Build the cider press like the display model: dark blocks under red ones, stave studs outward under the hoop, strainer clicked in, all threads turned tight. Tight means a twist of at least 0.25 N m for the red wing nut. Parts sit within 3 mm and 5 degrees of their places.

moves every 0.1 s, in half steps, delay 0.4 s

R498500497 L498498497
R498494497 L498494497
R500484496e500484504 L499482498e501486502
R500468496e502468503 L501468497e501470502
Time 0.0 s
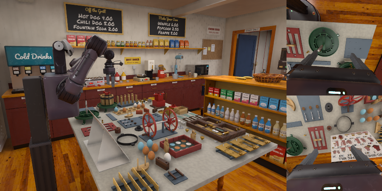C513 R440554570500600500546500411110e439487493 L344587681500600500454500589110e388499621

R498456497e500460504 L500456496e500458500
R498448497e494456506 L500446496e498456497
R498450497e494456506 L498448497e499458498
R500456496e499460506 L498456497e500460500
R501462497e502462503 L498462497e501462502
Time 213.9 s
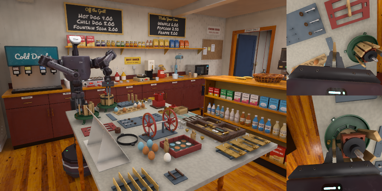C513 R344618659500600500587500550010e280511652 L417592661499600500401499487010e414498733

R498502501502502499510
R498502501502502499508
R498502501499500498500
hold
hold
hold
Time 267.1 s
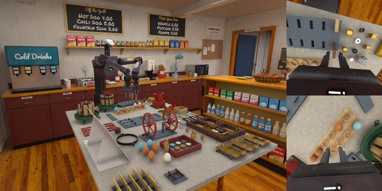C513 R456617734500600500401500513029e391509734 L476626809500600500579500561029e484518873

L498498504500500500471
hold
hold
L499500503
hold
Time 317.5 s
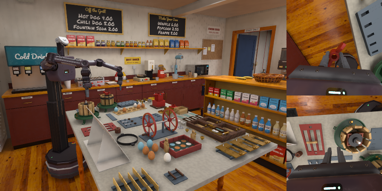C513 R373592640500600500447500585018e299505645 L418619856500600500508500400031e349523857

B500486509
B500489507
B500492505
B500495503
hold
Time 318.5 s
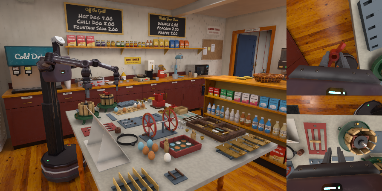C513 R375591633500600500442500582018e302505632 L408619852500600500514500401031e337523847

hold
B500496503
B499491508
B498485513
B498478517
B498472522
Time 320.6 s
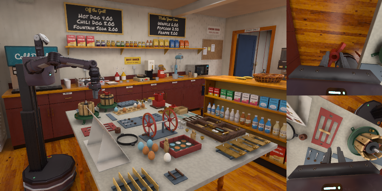C513 R397591623500600500415500553018e330505593 L341619837500600500551500414031e279523804

B497431558
B497432556
B497434555
B497437552
B497439550
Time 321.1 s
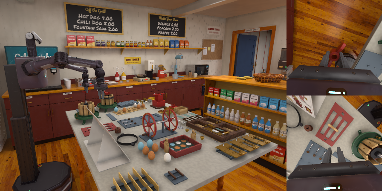C513 R411591620500600500405500532018e352505577 L308618816500600500569500428031e255523771

B496443547
B496447544
B497451540
B497455537
B497460533
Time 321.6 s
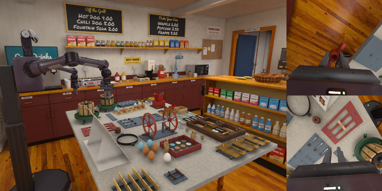C513 R424591621500600500401500512018e376505566 L283619792500600500583500444031e240523736

B497465529
B498471524
B498477519
B498483514
B499489509
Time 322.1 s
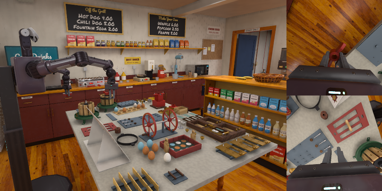C513 R433591623500600500400500497018e393505562 L268618771500600500590500457031e234523709

B500495505
hold
hold
hold
hold
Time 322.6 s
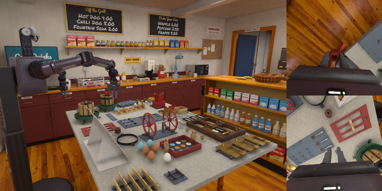C513 R437591625500600500401500490018e402505561 L262618760500600500593500463031e232523697

hold
hold
hold
hold
R503504486500516500524
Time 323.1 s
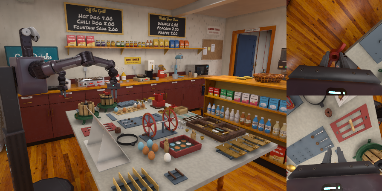C513 R436591626500600500401500490018e402505561 L261619761500600500593500464031e232523697

R509510473500536500500
R516516457500556500500e505508478
R520520448502572499500e507508472
R522522440502584499500e510518466
R524526436500592500500e508524464
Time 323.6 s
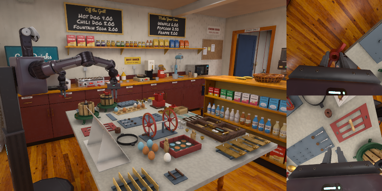C513 R437592625500600500400500494018e402505560 L262619761500600500593500464031e232523697

R526526435500596500500
R526526435500598500500
R526526435500598500500
R525528433500596500500
R525532433502596499500
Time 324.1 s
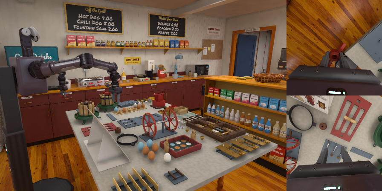C513 R443598611500600500421500561042e404509549 L262618761500600500593500464031e232523697

R526536435502596499500
R526546435500596500500
R527556437500594500500e500530488
R523570441500586500500e498528497
R519578451500574500500e499538506
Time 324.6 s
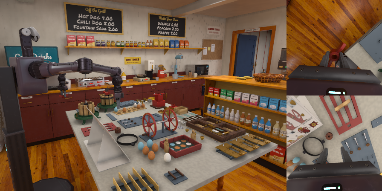C513 R450606594500600500501500600042e405517537 L262619761500600500593500464031e232523697

R512584462500556500500e499542514
R508586474502538499500
R505582485502520499500
R502578492500510500500
R499562498
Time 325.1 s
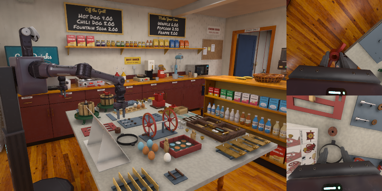C513 R457623578500600499575501566042e405526532 L262619760500600500593500464031e232523697

R497542499
R496520498
R498504497
hold
hold
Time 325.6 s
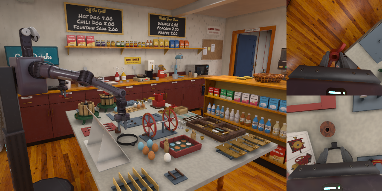C513 R458645574499600500587501549042e404537539 L262619761500600500593500464031e232523697

hold
hold
hold
R500498496
hold
hold
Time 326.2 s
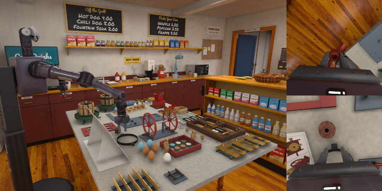C513 R458648574500600500587500549042e404539540 L262619761500600500593500464031e232523697

hold
R497516499
R497532499
R497534499
R497526499
R497514499
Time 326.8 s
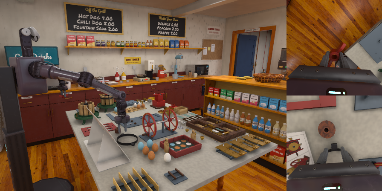C513 R458648574500600500587500549042e404539540 L262619760500600500593500464031e232523697

R498504497
hold
R498498497502500499460
R498498497500500500460
R498498497500500500460
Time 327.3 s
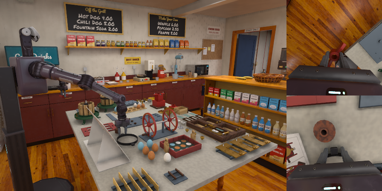C513 R458655574500600500587500549042e403544544 L262619761500600500593500464031e232523697

R497498499
R497498499500500500471
hold
hold
R498498497
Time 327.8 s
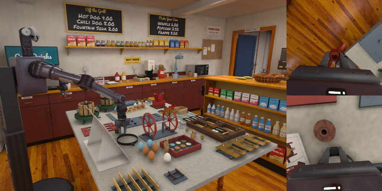C513 R458655574500600500587500549024e403544544 L262619761500600500593500464031e232523697

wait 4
R498474497
R498444497
R500412496
R496390498
R496376498
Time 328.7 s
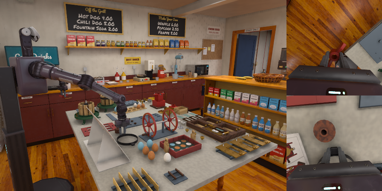C513 R458655574500600500587500550023e403544544 L262619761500600500593500464031e232523697

R496372498
R499372498
R499378498e499444491
R496394500499498498500e498444497
R490416504499492498500e499450506
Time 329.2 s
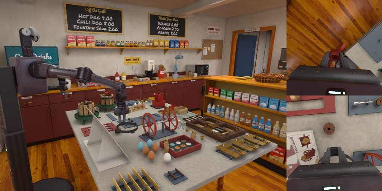C513 R458628574500600500587500549023e405531532 L262618760500600500593500464031e232523697

R474448516498478501500e498462508
R459472532500460500500e500474512
R439488549499440498500e501488509
R422494564499426498500e503494517
R411496573497416499500e505492527
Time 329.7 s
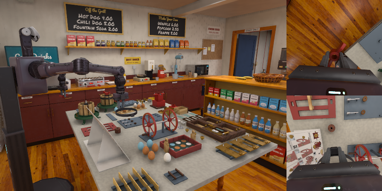C513 R457600575500600501584500554023e403516526 L262618760500600500593500464031e232523697

R405496578499410498500e506486541
R403496579499406498500e506482548
R403496579500406500500e506484555
R404496580500408500500e505486565
R405498578502408499500e501482570
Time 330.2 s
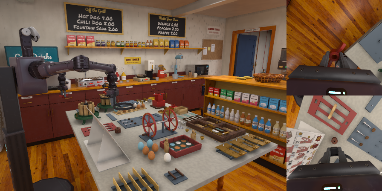C513 R437598592500600500532500595023e403512528 L262618760500600500593500464031e232523697

R405498578502408499500
R405496578502408499500
R405496578502408499500
R405496578502408499500
R405496578502408499500e470480596
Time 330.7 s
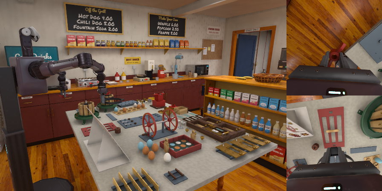C513 R411599615499600500445500583023e404508542 L262619761500600500593500464031e232523697

R407498578503408501500e463482596
R413498572503414501500e459488589
R421504565504422500500e457494578
R439520549504440500500e464512564
R459538532503460501500e477528547
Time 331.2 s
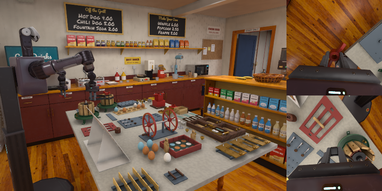C513 R384599638500600498400500508023e399503567 L262619761500600500593500464031e232523697

R480544513503480501500
R494540501503492501500
R501522497
hold
hold
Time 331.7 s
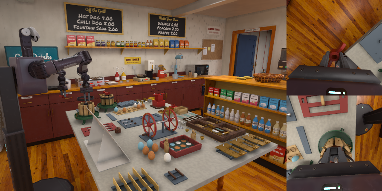C513 R367605653500600499413500451023e389504587 L261619761500600500593500464031e232522697

hold
R499496498504500502500
hold
hold
hold
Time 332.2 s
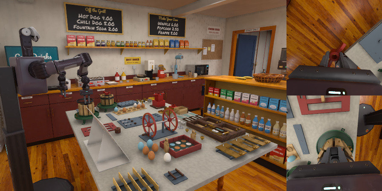C513 R367610653501600499413500450023e389507589 L262619761500600500593500464031e232522697

R500496496
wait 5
R507500484
R515502472
R519504467
R516506469
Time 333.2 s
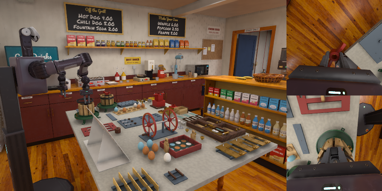C513 R367610653500600500413500450023e389507589 L262619761500600500593500464031e232522697

R507510481
R500512493
R498514497
R499518498
R501526497
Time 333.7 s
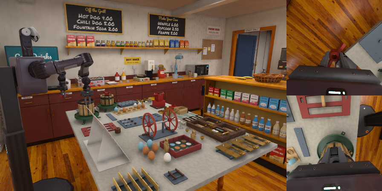C513 R370611647500600500414500450023e393507584 L262619761500600500593500464031e232522697

R500530496
R500524496
R499516498
hold
R500500496
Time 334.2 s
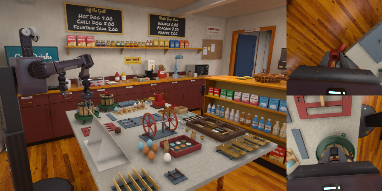C513 R370617646500600500413500450023e393511585 L262619761500600500593500464031e232523697

R500500496503500501500
hold
hold
hold
hold
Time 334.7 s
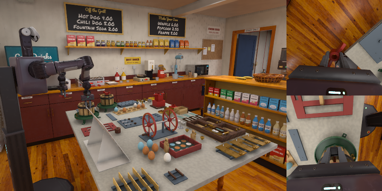C513 R371621646500600500413500450023e393513586 L262619761500600500593500464031e232523697

hold
hold
hold
hold
hold
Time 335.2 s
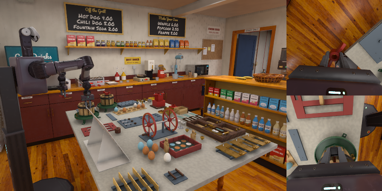C513 R371621646500600501413500450023e393513585 L262619761500600500593500464031e232523697

hold
hold
hold
hold
R499500498500500500510
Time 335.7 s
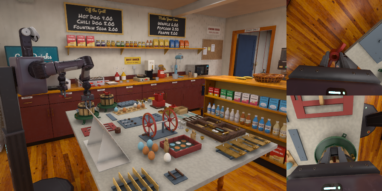C513 R371621646500600500413500450023e393513585 L262619761500600500593500464031e232523697

hold
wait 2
R501490494 L501486494
R504468495 L501462494
R514450496 L505438490500496500500
R535450495 L518422475500490500500
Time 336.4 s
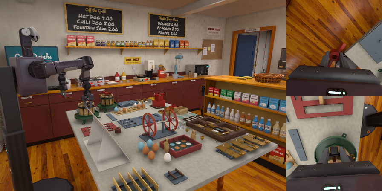C513 R370621647500600500413500450033e393513586 L262619761500600500593500464031e232523697

R563462496 L538424458500480500500
R596482495 L562444436500468500500e492476495
R617496496 L580468420500460500500e502480499
R624500496 L587486413498454501500e510482501
R616502497 L591496411498452501500e523490507
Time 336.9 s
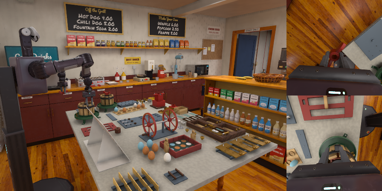C513 R376612646500600500414500450033e394508582 L265605758501600500595500469031e228519695

R596506495e500524512 L590498409500452500500e534490510
R571514496e498530515 L589498408499452498500e544482510
R539528495e494530518 L589496408499452498500e552484512
R516528495e494526518 L590496409500452500500e566478511
R504516495 L590496409500452500500e575480510
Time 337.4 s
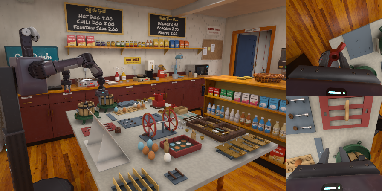C513 R407611646499600500413499450033e396508578 L288600736500600500600500509031e227514695

L590496409499452498500e580488507
L590498409499452498500e588484502
L590498409500450500500e595486498
L589496412500450500500e601494492
L591496411500452500500e604488483
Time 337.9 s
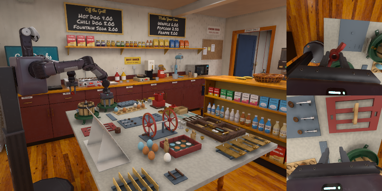C513 R415617646499600500413500450033e396514580 L312600712500600500586500552031e241509697

L589496412499452498500e605494475
L587496413499452498500e600506471
L584498415500454500500e596496462
L573496424500460500500e589496457
L558496441502468499500e566506466
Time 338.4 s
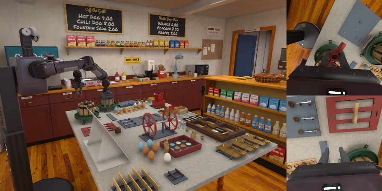C513 R415617646499600500413500450033e396514580 L338600687499600500554500584031e266505695

L538500458501478497500e545512477
R496498500 L518508480499488498500e527512486
L503510493
L497504499
hold
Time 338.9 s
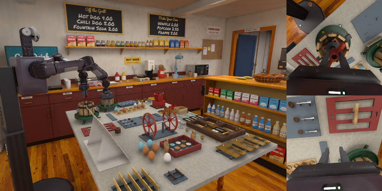C513 R415617645499600501413500450033e397513580 L358600667499600500519500598031e289505686

hold
hold
L497498499
hold
hold
hold
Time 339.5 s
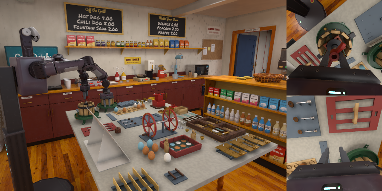C513 R415617646499600500413500450033e396514580 L360602666500600500516500599031e292507685

hold
hold
L496498500
L494498501
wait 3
R496498498 L496506500
L494512501
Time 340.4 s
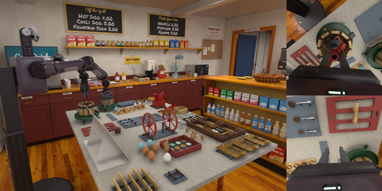C513 R415617646499600500413500450033e396514580 L360602666500600500516500599031e292507685

L496512500
L497508499
L496508498
L496508498
L494508499
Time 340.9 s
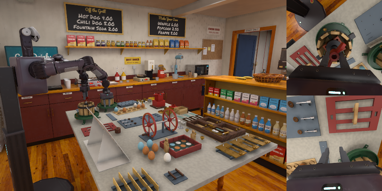C513 R415617646499600500413500450033e396514580 L359603667500600500516500599031e292508685

L494508499
hold
hold
L494506499500522500500
L494506499500548500500
